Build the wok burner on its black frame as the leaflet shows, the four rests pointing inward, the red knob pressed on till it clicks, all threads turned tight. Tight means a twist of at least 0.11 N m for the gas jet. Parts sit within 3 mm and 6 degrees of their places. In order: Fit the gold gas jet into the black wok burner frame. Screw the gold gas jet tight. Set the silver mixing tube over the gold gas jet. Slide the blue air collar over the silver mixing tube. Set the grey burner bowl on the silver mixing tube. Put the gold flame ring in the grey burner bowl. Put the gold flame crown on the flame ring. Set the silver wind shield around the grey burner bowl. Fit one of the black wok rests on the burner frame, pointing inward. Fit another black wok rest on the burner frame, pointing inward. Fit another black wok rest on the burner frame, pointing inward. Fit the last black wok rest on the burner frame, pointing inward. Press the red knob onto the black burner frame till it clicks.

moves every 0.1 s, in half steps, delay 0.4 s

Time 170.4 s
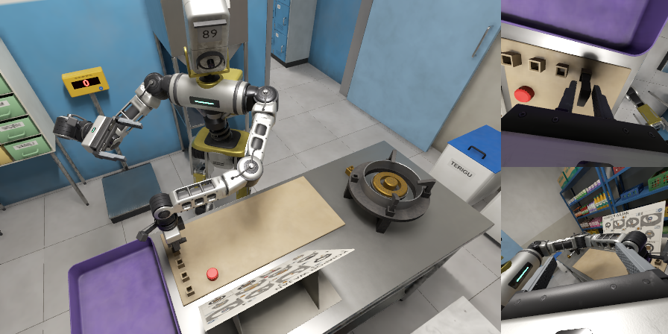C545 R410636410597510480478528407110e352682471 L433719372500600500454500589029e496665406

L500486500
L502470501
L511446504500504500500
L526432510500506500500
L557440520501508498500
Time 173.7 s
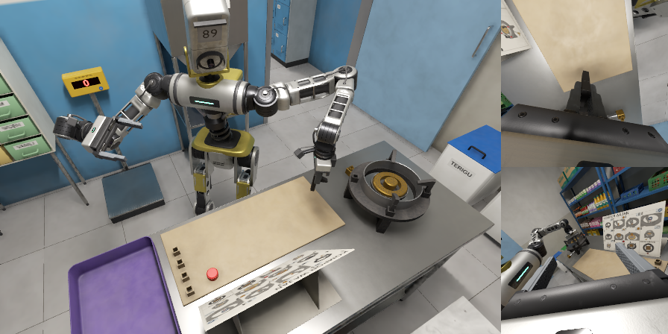C545 R410636410597510480478528407110e352682471 L561690420500600500512500599014e585627488

L588490534501512498500e493510523
L573490528501510498500
L556492521501508498500
L541494516
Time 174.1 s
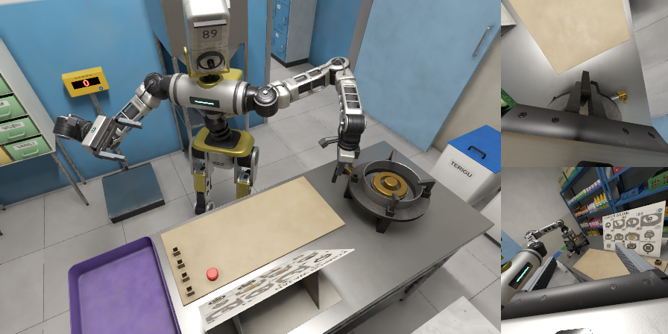C545 R410636410597510480478528407110e352682471 L583688428499600500522500598014e581626500

L532494512500504500500
L519496507
hold
hold
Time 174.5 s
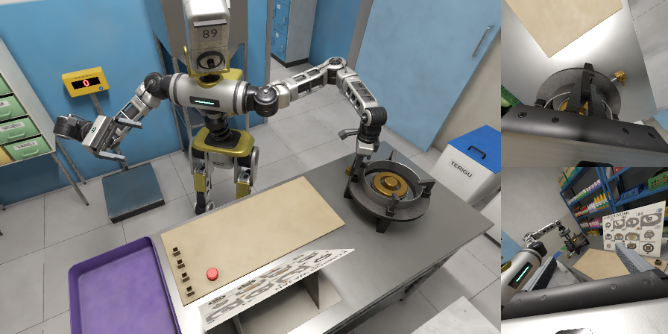C545 R410636410597510480478528407110e352682471 L600686435500600500530500596014e580627504

hold
hold
hold
hold
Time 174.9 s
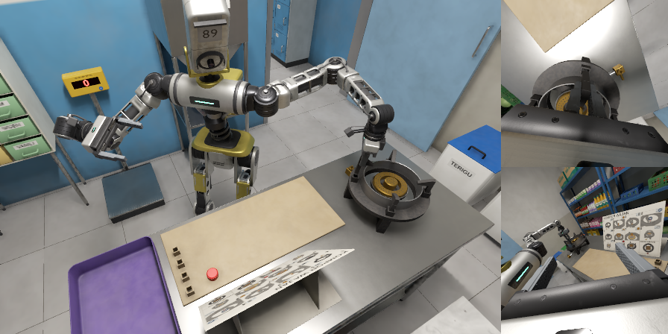C545 R410636410597510480478528407110e352682471 L604686436500600500531500595014e580627505

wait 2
L500506500500502496500
L500514500500502494500
L500518500
L500520500
L500524500
L500528500
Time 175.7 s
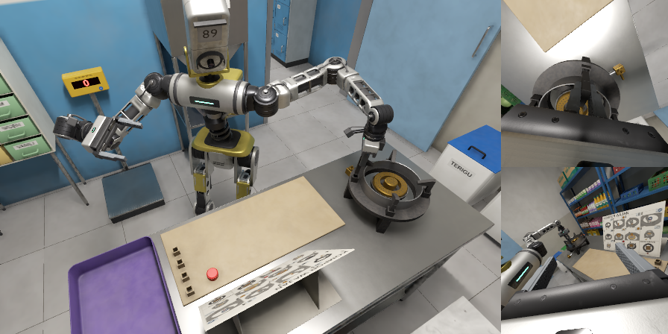C545 R410636410597510480478528407110e352682471 L604686436501600500532500595014e580627505

L498526499
L499520502
L499512502
hold
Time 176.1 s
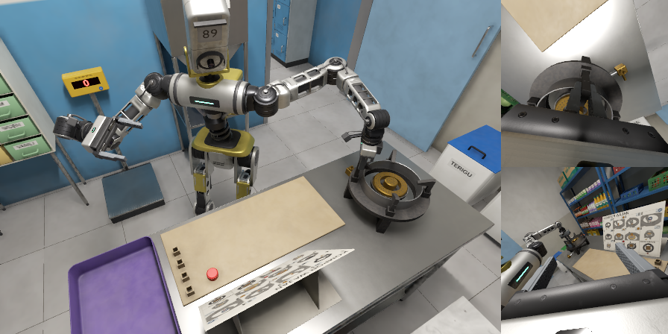C545 R410636410597510480478528407110e352682471 L604692436503600500532499595014e580628504

L498500499
hold
hold
hold
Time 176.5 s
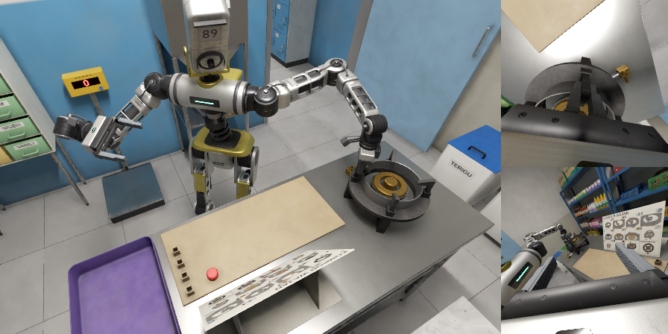C545 R410636410597510480478528407110e352682471 L604696436503600500532499595014e580628504

hold
L498500499500500500512
hold
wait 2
L502494501
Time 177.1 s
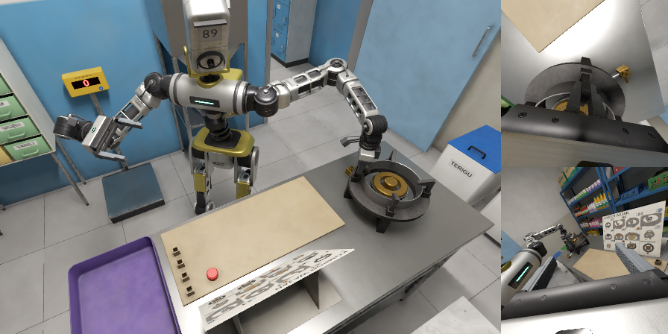C545 R410636410597510480478528407110e352682471 L604696436503600500532499595019e580628504

L500482500
L499458502e496500509
L497432501500498500500
L481430488499490502528
L449450470500482504500
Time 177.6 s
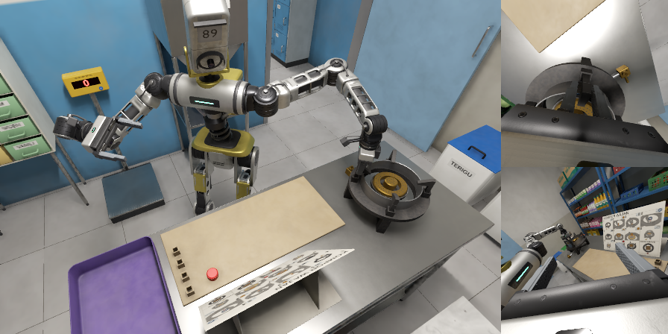C545 R410636410597510480478528407110e352682471 L604694436503600500532499595026e580628504

L425478454502476505500
L415502448502474505500
L413516447500474504500
L415524448500472506500
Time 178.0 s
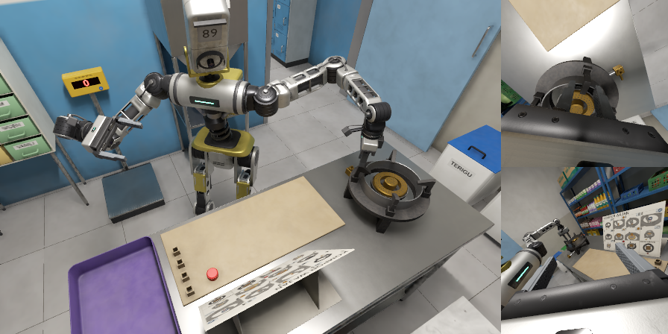C545 R410636410597510480478528407110e352682471 L598681433501600500525500597054e580625503

L415526448500472506500
L415528448498474506500e515518439
L415528448498474506500e514524437
L417528449498474506500
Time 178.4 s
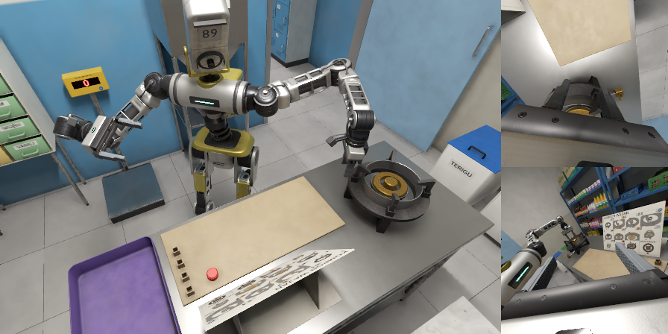C545 R410636410597510480478528407110e352682471 L579683422498600501504499600054e583625493

L417528449498474506500
L416528446498472506500
L416528446498472506500
L417528449498474506500
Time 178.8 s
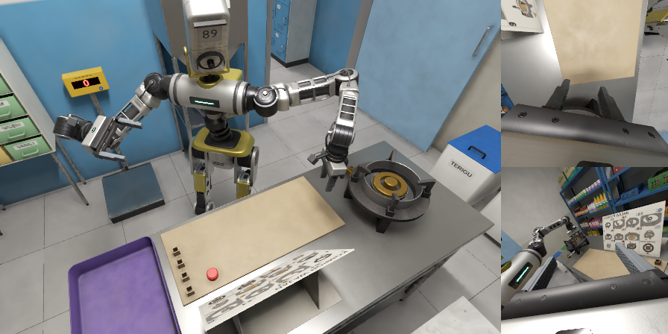C545 R410636410597510480478528407110e352682471 L560690410494600500484499599054e586629479

L417528449498474506500
L416528446498472506500
L416528446496472505500
L417526447496474505500
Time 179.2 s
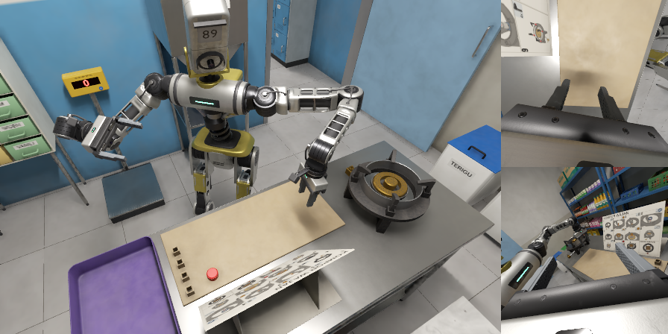C545 R410636410597510480478528407110e352682471 L544695400491600497467499594054e586635465

L417526447496474505500e456542423
L416528446496474505500e452538428
L416528446496474505500
L417528449497474503500
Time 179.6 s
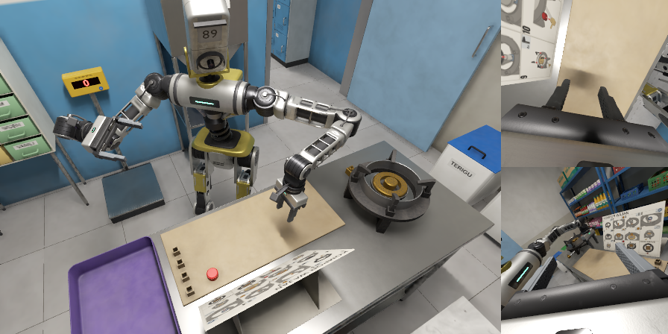C545 R410636410597510480478528407110e352682471 L523702387488599493446499584054e579649442

L417528447495474502500
L417528447494474504500
L417528447494474504500
L420526446495472502500
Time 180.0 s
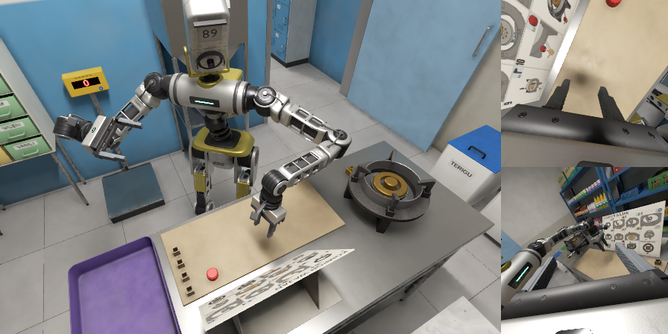C545 R410636410597510480478528407110e352682471 L506708376487599489432499573054e571655430

L419526448495474502500
L421528448495474502500
L430524454495476502500
L446518462495482502500
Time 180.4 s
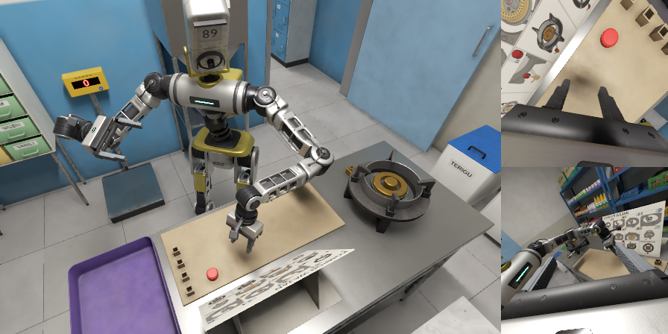C545 R410636410597510480478528407110e352682471 L485714363488598483417500556054e550664415

L461514472495488502500
L470512478497490501500
L480508486
L491502495498498499500
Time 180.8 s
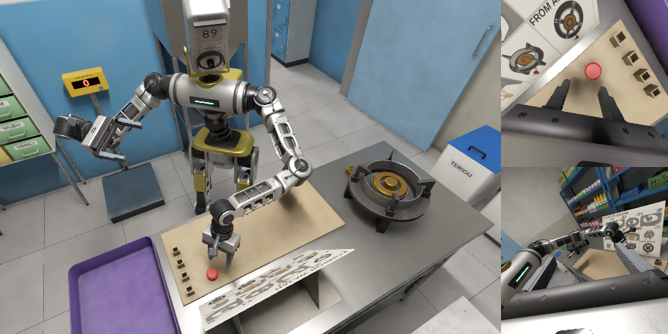C545 R410636410597510480478528407110e352682471 L471719354490597478409500542054e536668409

hold
hold
hold
hold
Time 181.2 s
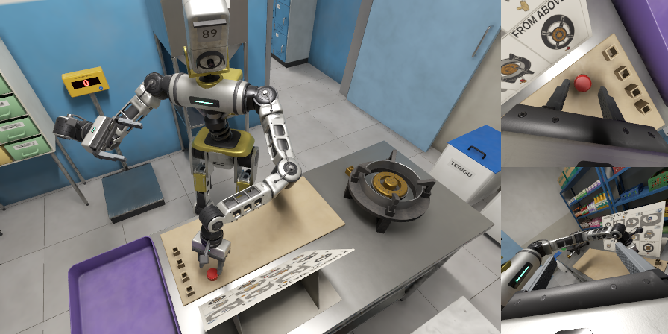C545 R410636410597510480478528407110e352682471 L465721350491597476407500536054e527669407

hold
hold
L502502501
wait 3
L501508498
